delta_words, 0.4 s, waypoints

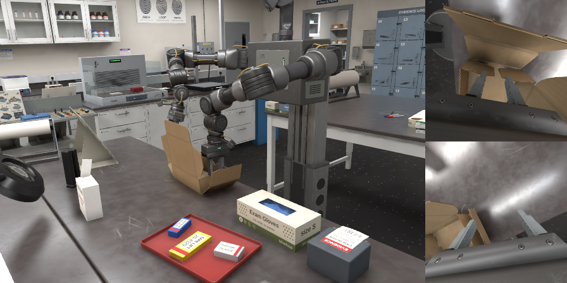R -225 415 1586, -30 93 -20, -35 9 93, 90. L -7 503 1291, -3 100 -2, -82 -4 -57, 41. Base. Camera 582, -1 28 96, 100 4 0

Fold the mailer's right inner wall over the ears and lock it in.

R left 10 down 57 near 8 tipaway 1 ccw 13 tipleft 8 L left 2 down 7 near 2 tipaway 0 open 1 B500500500
